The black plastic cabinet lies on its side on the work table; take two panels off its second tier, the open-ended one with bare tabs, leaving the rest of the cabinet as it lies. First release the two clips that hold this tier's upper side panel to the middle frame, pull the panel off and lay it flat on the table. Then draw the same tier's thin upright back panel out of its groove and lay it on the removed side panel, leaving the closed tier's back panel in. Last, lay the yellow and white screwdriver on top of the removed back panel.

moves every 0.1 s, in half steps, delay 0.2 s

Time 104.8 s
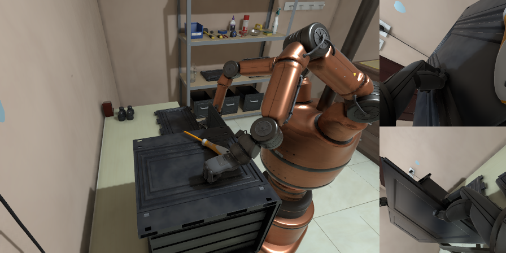C536 R529656465523475406403501476003t512529605i518544606m503545606r489544603e566600527 L518618345480598495595521524000t529444584i517464553m505467554r492468549e588535401

Rt507542471r501493497
R500500500500500500500i499477486m501487493r502492496
Rr502491496
Rr502492496
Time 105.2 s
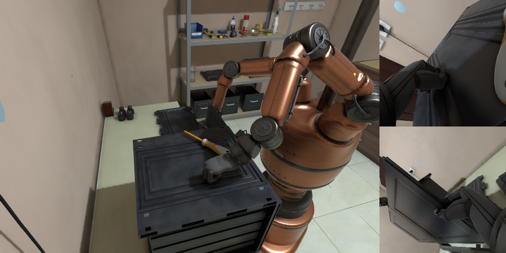C536 R529656465523475406403500476000t513532604i518544605m503545605r488545603e566600527 L518618345480598495595521524000t529444584i517464553m505467554r492468549e588535401

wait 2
R498500501
R497500505 Lt500505504
R497500512
R496500515
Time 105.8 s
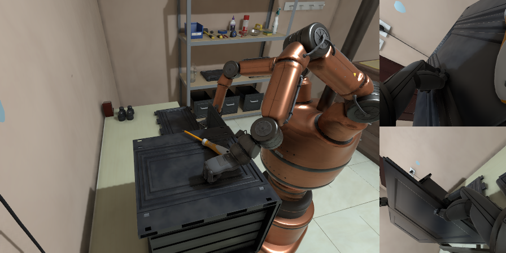C536 R529656465524474406403500476000t512532604i518544605m501544605r490544602e566601527 L518618345480598495595521524000t529444584i517464553m505467554r492468549e588535401

R495500517 Lt499505504
R495500519
R495500519 Lt498504504
R495500517 Lt497504504
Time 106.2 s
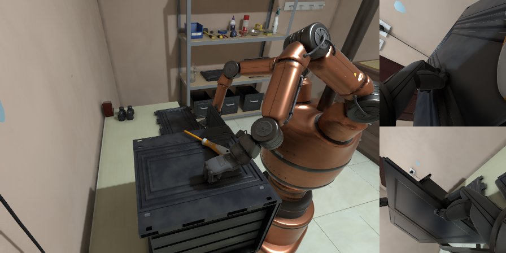C536 R529656467524474406403500476000t512532604i518544605m501544605r490545602e566601527 L518618345480598495595521524000t530445584i517464553m505467554r492468549e588535401

R497500512
R497500510e495498495
R498500506e495498495
R498500501m504487492
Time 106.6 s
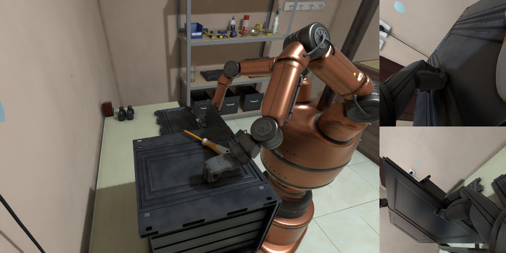C536 R528656470523474406403500476000t512532604i518544605m501544605r490545602e567601528 L518618345480598495595521524000t529445585i517464553m505467554r492468549e588535401

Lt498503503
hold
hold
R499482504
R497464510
